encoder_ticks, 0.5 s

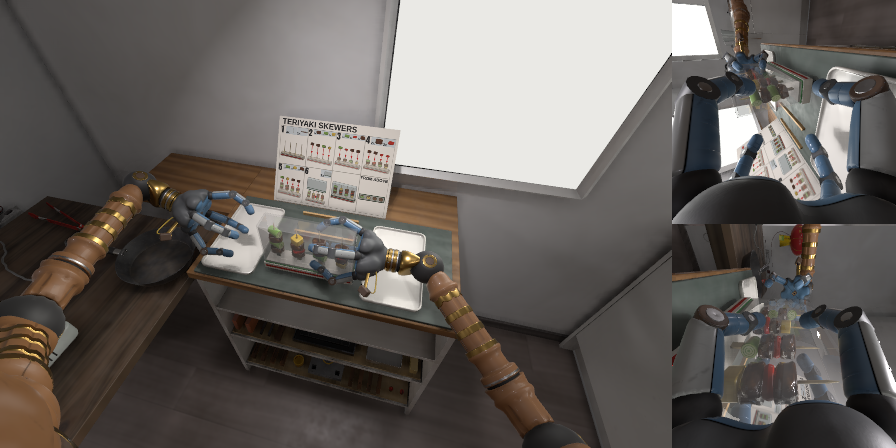R joints 47 26 -75 96 106 -51 -30, 649 123 135, 13 99 0, 70 -9 71, 75, tips 0 -48 178, 45 -3 177, -3 46 177, -48 1 178. L joints 63 59 -73 67 121 -98 -48, 679 358 131, -11 -91 -40, -66 37 -65, 111, tips 0 65 179, 65 1 178, 0 -65 179, -65 0 179. Torso joints 349. Base. Head 7 45. Camera 119 13 756, 70 8 -71, 12 -99 0
2581,2345,1194,3141,3253,1465,1708,75,0,-48,178,45,-3,177,-3,46,177,-48,1,178,2763,2716,1213,2805,3428,933,1502,111,0,65,179,65,1,178,0,-65,179,-65,0,179,349,0,0,2048,2127,2556

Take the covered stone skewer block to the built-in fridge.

2587,2341,1196,3154,3255,1462,1713,61,0,-19,165,10,7,160,7,9,159,-8,-8,158,2771,2713,1214,2828,3427,939,1518,111,0,66,179,66,0,178,0,-65,179,-66,-1,179,350,0,0,2048,2127,2556
